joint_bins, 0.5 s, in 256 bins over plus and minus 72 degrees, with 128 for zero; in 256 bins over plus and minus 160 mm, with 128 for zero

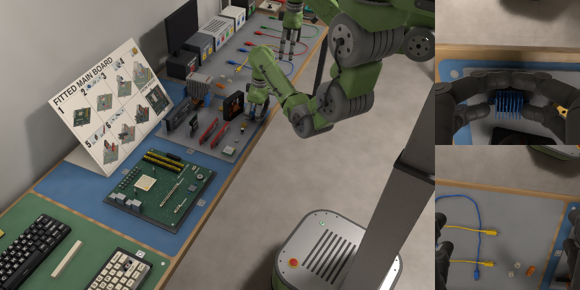R joints 6 -20 83 53 113 156 -3, 479 -237 184, 0 0 -100, -34 94 0, 126, tips 18 -74 147, 18 74 147, -18 74 147, -18 -74 147. L joints -28 4 20 79 134 128 84, 452 5 9, 1 0 -100, -21 98 0, 0, tips 18 9 130, 18 -4 130, -18 -26 131, -18 22 130. Torso joints 759. Base. Camera -146 958 930, 46 -56 -69, -78 -63 -2

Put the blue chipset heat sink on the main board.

128 128 128 128 128 128 128 255 128 128 128 128 128 128 128 128 128 128 128 128 128 126 135 130 120 140 120 1 128 128 128 128 128 128 128 128 128 128 128 128 128 128 128 128
